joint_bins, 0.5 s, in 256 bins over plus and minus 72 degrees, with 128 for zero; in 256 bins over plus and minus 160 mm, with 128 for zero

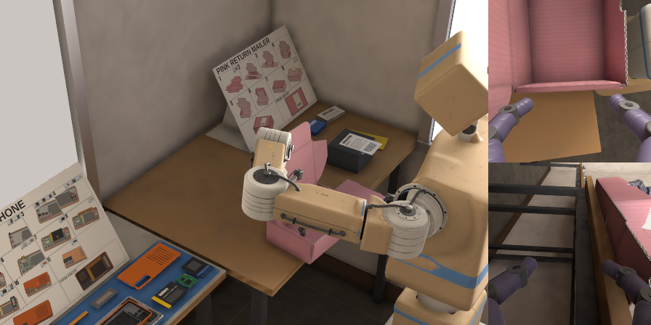R joints 14 40 -71 42 33 75 56, 326 -270 729, 43 90 -3, 1 3 100, 71, tips 0 -44 146, 0 43 147. L joints 96 22 -94 92 -73 12 155, 409 107 912, -3 -28 -96, -99 10 1, 84, tips 0 52 146, 0 -49 147. Torso joints 480. Base. Camera -374 1376 2135, 48 -67 -57, -81 -59 0

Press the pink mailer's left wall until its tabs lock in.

128 128 128 127 128 128 128 145 128 128 128 128 128 128 137 110 114 121 130 131 138 170 128 127 128 128 125 128 129 128 128 128
